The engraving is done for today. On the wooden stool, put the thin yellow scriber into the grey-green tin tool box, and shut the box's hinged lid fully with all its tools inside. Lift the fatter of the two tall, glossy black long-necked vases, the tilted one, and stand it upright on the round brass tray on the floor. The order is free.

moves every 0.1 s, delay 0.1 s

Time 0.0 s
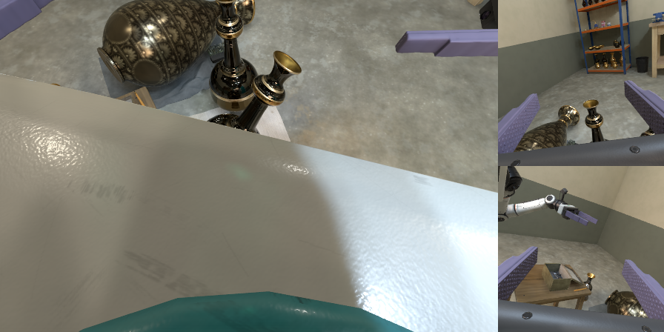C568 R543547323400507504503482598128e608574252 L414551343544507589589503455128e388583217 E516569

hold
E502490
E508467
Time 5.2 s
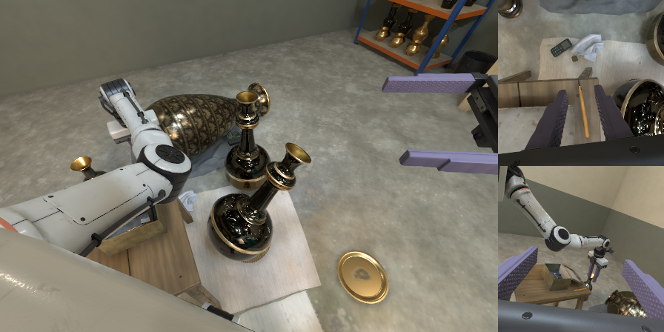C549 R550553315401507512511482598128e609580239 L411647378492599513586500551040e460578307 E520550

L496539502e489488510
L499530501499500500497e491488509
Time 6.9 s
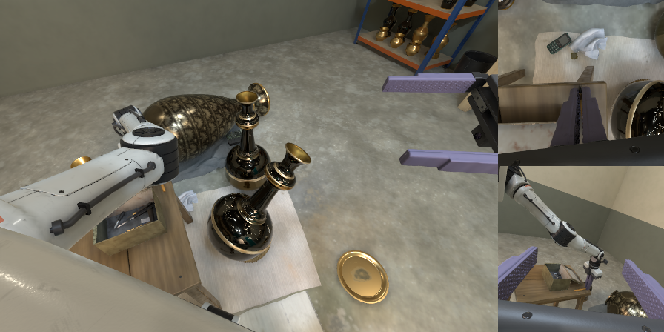C549 R550553315401507512511482598128e609580239 L410665378493599512586500552005e456573312 E520550

Le498484508
Le497482508
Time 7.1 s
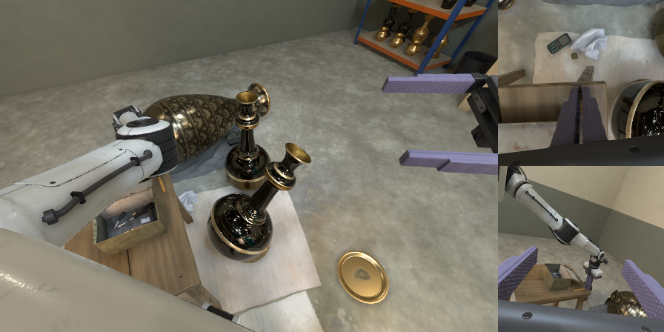C549 R550553315401507512511482598128e609580239 L410665378493599512586500552005e456569314 E520550

Le495483508
Le494485507
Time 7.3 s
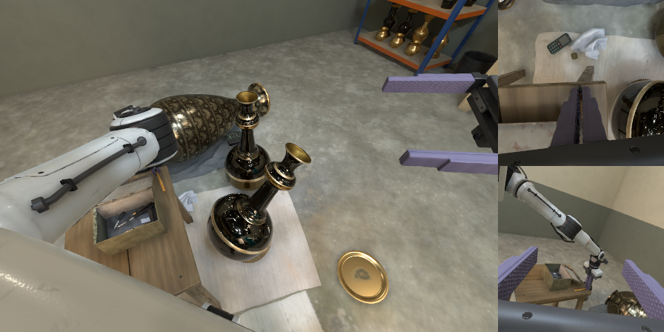C549 R550553315401507512511482598128e609580239 L410665378493599512586500552005e456565315 E520550

L500492499500501500500
L500478499500503500500
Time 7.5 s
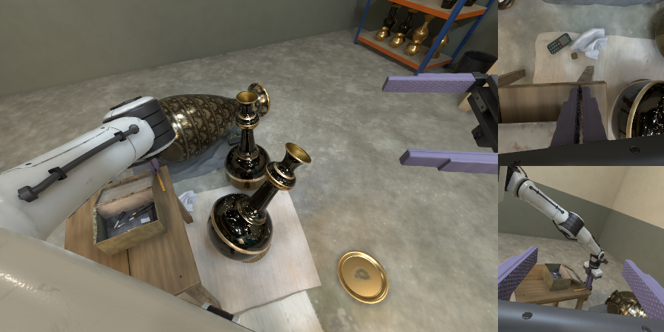C549 R550553315401507512511482598128e609580239 L410664377493599512586500551005e455561317 E520550

L500462501500505500500
L500452500499506500500
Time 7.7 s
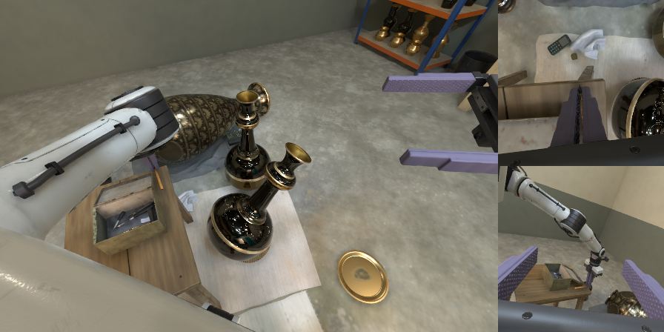C549 R550553315401507512511482598128e609580239 L410658377493599513587500549005e457557318 E520550

L500450498499508500500
L500452496499509500500e512466500
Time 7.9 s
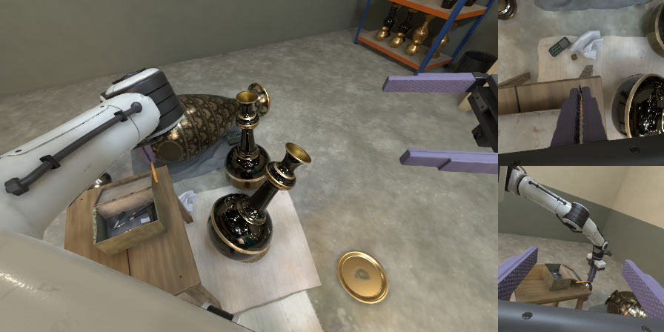C549 R550553315401507512511482598128e609580239 L410647377494599513590500544005e460551318 E520550

L502464489499512500500e511470499
L503478480499515500500
